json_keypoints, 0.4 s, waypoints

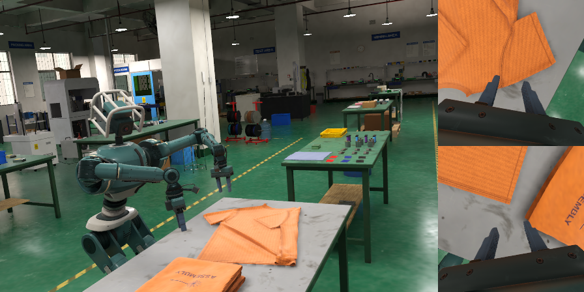R 527 -259 953, 13 0 -99, 68 -72 10, 49. L 450 279 943, 9 0 -100, -100 0 -9, 44. Base. Camera 1394 -1519 1512, -46 87 -16, 89 45 -9
{"right": {"points": [511.1, -258.1, 1071.8, 503.4, -233.6, 949.6, 550.7, -283.5, 956.2]}, "left": {"points": [438.7, 278.3, 1062.0, 418.4, 279.0, 939.5, 481.7, 278.7, 945.5]}, "base": [0.0, 0.0, 0.000]}

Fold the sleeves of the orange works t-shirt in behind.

{"right": {"points": [551.7, -238.8, 1053.6, 529.2, -225.8, 932.0, 590.4, -247.4, 935.7]}, "left": {"points": [374.4, 248.2, 1028.1, 347.8, 249.9, 906.8, 411.3, 248.4, 909.5]}, "base": [-0.3, -0.2, 0.000]}
